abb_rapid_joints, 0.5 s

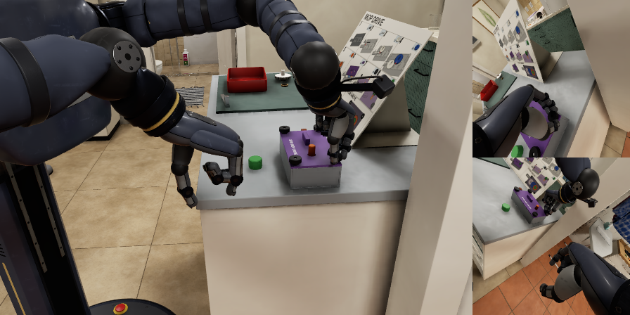R joints 100 54 -95 127 77 -56 32, 453 -107 1007, 0 0 -100, 69 72 0, 27, tips 15 17 124, 15 75 125, 6 43 74, -10 41 66, -21 39 59. L joints 98 21 -108 82 75 -104 138, 591 174 950, 0 0 -100, -20 -98 0, 14, tips 15 -32 124, 23 -59 125, 6 -63 125, -10 -43 56, -22 -41 51. Torso joints 674. Base. Camera 655 -511 1286, -33 83 -45, 93 35 -4
T_ROB_R: MoveAbsJ [99.7,54.2,-95.5,126.8,77.1,-55.9,32.0], vmax, fine, tool0;
T_ROB_R: g_MoveTo 26.8;
T_ROB_R: Set_thumb [15.3,17.5,124.4];
T_ROB_R: Set_index [15.2,75.4,125.2];
T_ROB_R: Set_middle [6.5,43.1,73.7];
T_ROB_R: Set_ring [-9.8,40.6,65.6];
T_ROB_R: Set_little [-21.5,39.3,59.4];
T_ROB_L: MoveAbsJ [98.3,20.8,-107.6,82.5,75.0,-104.3,137.6], vmax, fine, tool0;
T_ROB_L: g_MoveTo 14.5;
T_ROB_L: Set_thumb [14.5,-31.5,123.5];
T_ROB_L: Set_index [23.4,-59.4,125.0];
T_ROB_L: Set_middle [6.5,-62.5,125.1];
T_ROB_L: Set_ring [-10.1,-42.7,55.9];
T_ROB_L: Set_little [-21.8,-41.4,51.1];
Set_torso [674.2];
Set_base [0.0,0.0,0.0];

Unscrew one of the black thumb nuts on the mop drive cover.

T_ROB_R: MoveAbsJ [99.6,54.3,-95.5,126.9,77.1,-55.8,32.0], vmax, fine, tool0;
T_ROB_R: g_MoveTo 26.6;
T_ROB_R: Set_thumb [15.2,17.6,124.4];
T_ROB_R: Set_index [15.2,75.2,125.2];
T_ROB_R: Set_middle [6.5,43.4,73.5];
T_ROB_R: Set_little [-21.1,38.5,58.9];
T_ROB_L: MoveAbsJ [99.2,18.6,-109.5,79.1,79.3,-105.1,141.5], vmax, fine, tool0;
T_ROB_L: g_MoveTo 0.2;
T_ROB_L: Set_thumb [15.5,-36.5,122.2];
T_ROB_L: Set_index [23.0,-56.9,124.1];
T_ROB_L: Set_middle [6.1,-58.7,123.7];
T_ROB_L: Set_ring [-10.2,-43.3,55.5];
T_ROB_L: Set_little [-21.4,-41.6,51.3];
